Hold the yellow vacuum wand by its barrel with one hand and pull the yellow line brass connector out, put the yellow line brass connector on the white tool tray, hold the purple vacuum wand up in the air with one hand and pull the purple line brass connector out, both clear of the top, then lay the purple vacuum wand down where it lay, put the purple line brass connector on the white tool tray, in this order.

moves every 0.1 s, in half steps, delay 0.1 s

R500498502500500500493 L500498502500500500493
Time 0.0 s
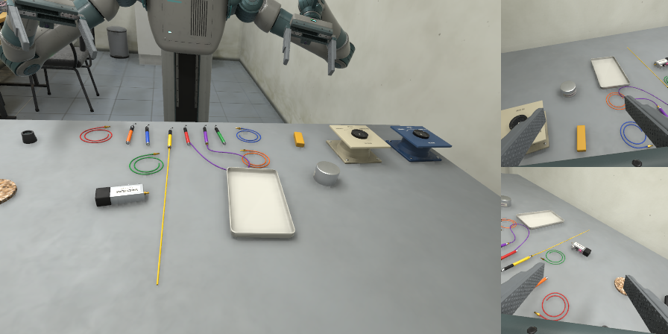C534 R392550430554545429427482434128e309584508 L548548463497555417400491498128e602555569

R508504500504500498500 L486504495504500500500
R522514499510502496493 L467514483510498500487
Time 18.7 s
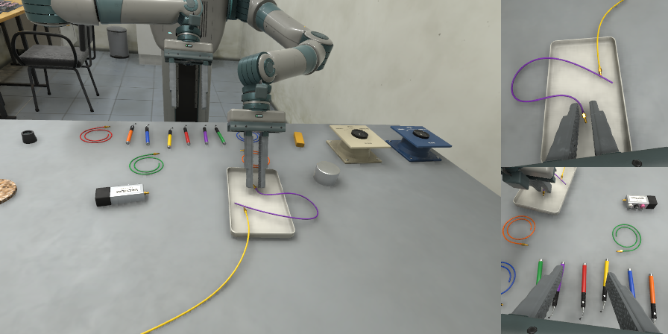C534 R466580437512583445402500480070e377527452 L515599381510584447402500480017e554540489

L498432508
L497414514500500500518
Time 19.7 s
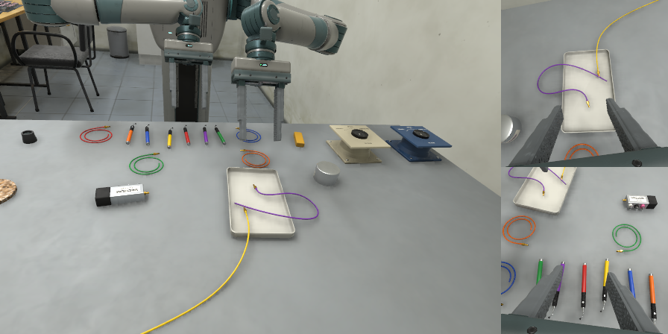C534 R466580437512583445402500480070e377527452 L514574393511584447402500480070e562528492

hold
hold
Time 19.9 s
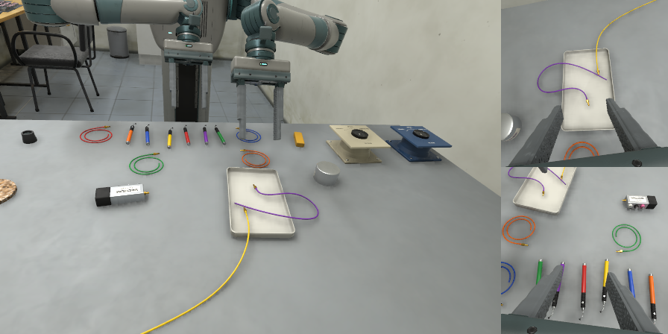C534 R466580437512583445402500480070e377527452 L514575393511584447402500480070e562528493

hold
hold
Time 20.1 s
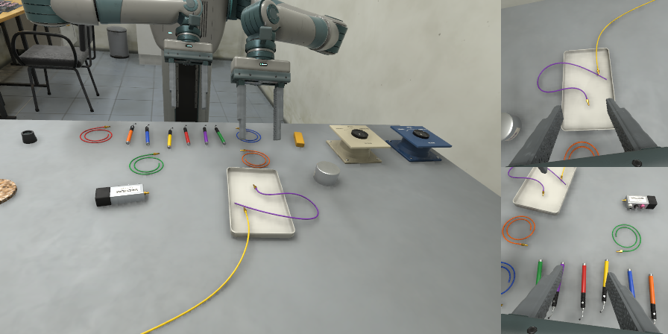C534 R466580437512583445402500480070e377527452 L514575394511584447402500480070e562528493

hold
hold
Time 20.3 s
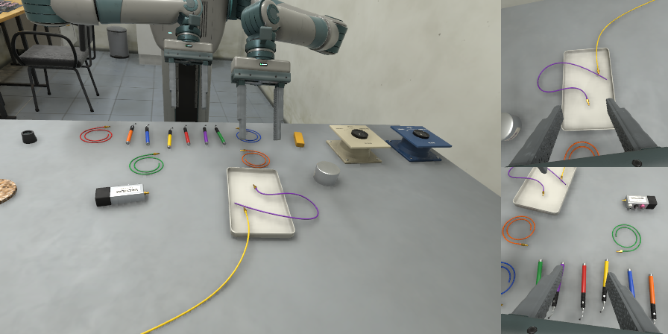C534 R466580437512583445402500480070e377527452 L514575394511584447402500480070e562528493

hold
hold
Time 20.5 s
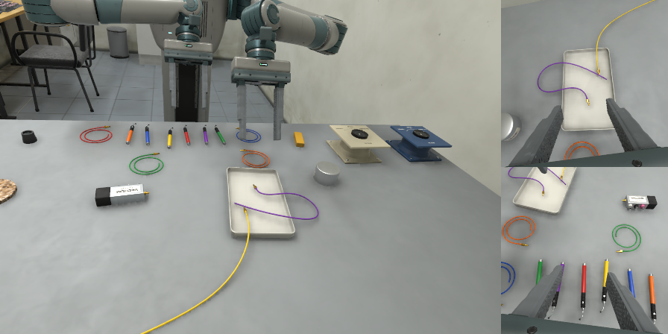C534 R466580437512583445402500480070e377527452 L514575394511584447402500480070e562528493

hold
hold
